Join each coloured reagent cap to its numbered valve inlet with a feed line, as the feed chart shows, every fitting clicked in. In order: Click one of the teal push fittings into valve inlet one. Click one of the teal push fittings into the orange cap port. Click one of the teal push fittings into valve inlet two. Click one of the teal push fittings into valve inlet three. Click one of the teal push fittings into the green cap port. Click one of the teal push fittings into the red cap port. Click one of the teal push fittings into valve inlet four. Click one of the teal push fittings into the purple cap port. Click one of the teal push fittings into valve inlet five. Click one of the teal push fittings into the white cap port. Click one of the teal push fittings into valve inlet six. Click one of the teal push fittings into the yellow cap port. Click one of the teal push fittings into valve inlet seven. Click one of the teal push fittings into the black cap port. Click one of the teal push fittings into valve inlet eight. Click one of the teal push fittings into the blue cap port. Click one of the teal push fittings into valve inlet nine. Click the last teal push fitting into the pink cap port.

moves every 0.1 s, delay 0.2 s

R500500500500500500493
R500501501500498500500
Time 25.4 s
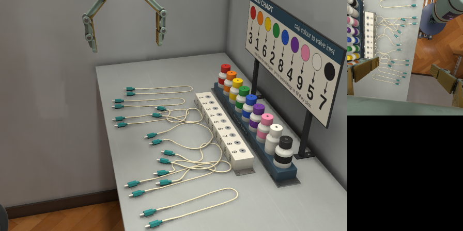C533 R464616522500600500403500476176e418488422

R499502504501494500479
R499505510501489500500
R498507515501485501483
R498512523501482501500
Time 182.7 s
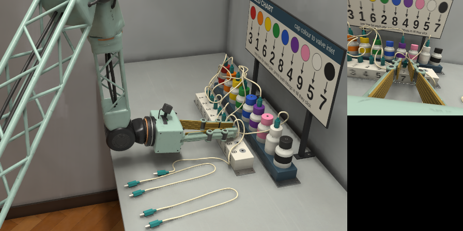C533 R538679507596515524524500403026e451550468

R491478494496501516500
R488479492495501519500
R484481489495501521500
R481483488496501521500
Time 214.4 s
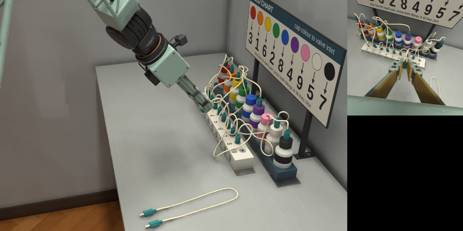C533 R521650502559577525539500408014e437498409

R543490537508504478500
R541492535508504478500
R539496532508504478500
R536499530507504478500
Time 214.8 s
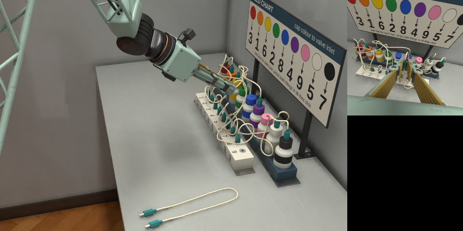C533 R539645517578557527533499406014e442507424

R532503527507503477500
R528507524506503478500
R525514520505503482500
R521522516503502487500
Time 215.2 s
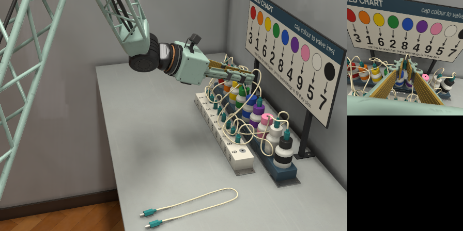C533 R554644529591533525527500404014e449522442

R512528509
R500528501
R487518493
R477507489
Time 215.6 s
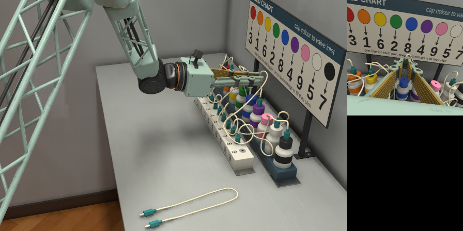C533 R562651536596515523523500403014e455539457

R473501487
R478500489
R490498495
R504496501
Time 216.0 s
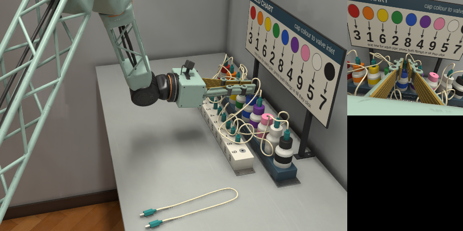C533 R554656532596514525525500403014e452540459

R515497506
R517498507
R511500504
R503499501
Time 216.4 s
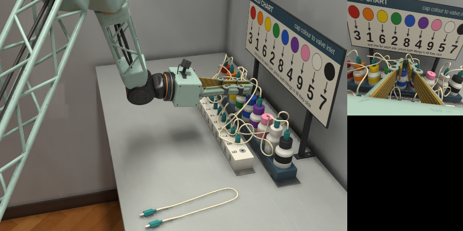C533 R554655532596514523524500403014e451539458

hold
hold
hold
R500505500
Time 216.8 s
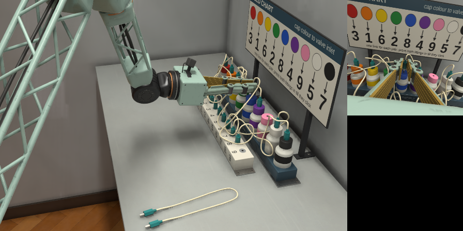C533 R557655533596514524524500403014e453540458

R500510500500500499500
R500512501
R500511501
R500513500
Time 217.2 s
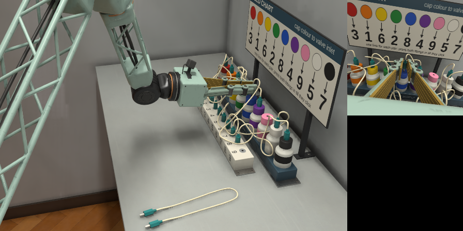C533 R557656533596514524524500403014e453541459

R500513500
R500512500
hold
R501503500
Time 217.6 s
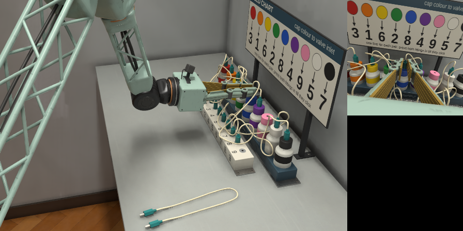C533 R556659533596512524524500403014e454544462

R501500500
R500499500
R500499500
R500500500
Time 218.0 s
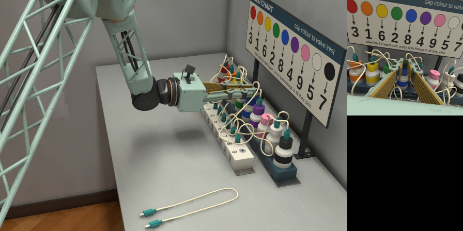C533 R556659533596513524524500403014e454544461

R500501500
hold
hold
R500501500500500501512
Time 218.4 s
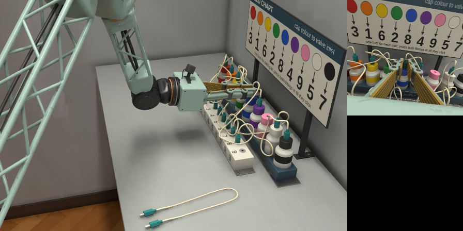C533 R556659533596513524524500403014e454544461

hold
hold
hold
hold
hold
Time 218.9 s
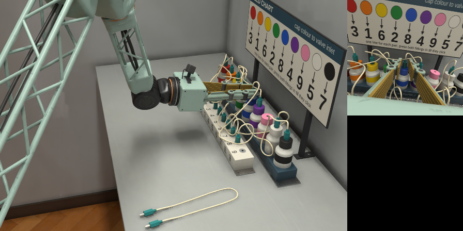C533 R557660533596514524524500403027e454544461

R497498499500500501500
R492493498499500503500
R488487494498499507500
R487482488496499513500
R486481480495498518500
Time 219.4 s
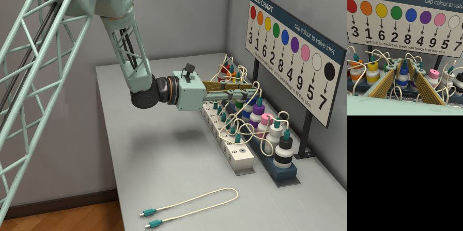C533 R555658533596515524524500403027e453542460

R481483473495498521500
R476487465495498521500
R472491459494498521500
R470494453494498521500
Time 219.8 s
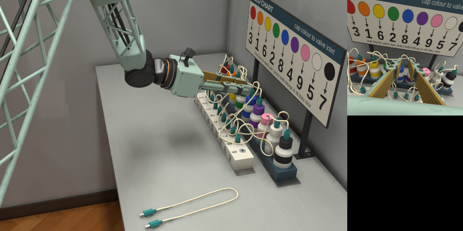C533 R549652525590535525527500404027e448523444

R470498451494498521500
R469501450494499520500
R469503450494499519500
R469505449494499518500
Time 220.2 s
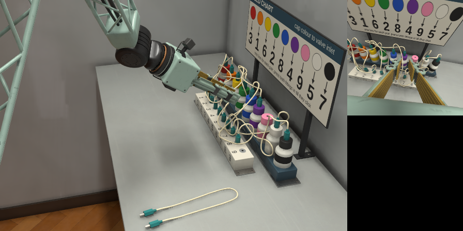C533 R537649507577559525530500405027e442505421

R469506448494499517500
R470509449493500517500
R471510451493500516500
R472511453493499516500
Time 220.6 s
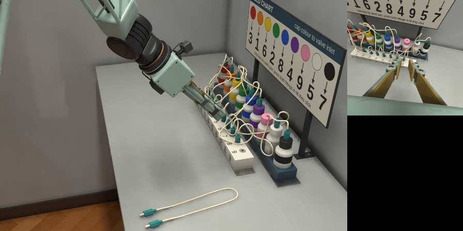C533 R524650487561576522533501406027e437495401

R473512454494499515500
R474513455494500515500
R475514457493500515500
R475514458493499515500
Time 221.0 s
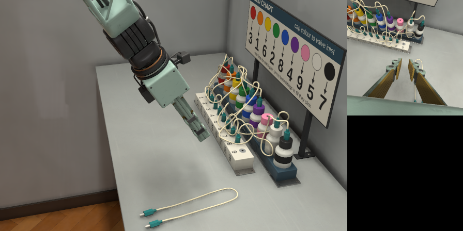C533 R512653467545587518535501406027e434489388

R474516457493499516500
R472518454492499517500
R473520455492498519500
R474522457491498520500
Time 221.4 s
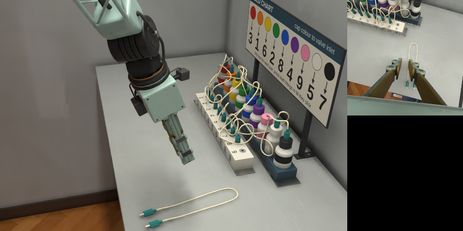C533 R502659450528595512536501407027e433487380

R477523463491498521500
R481524470491498520500
R486522478492499517500
R491520486494499511500
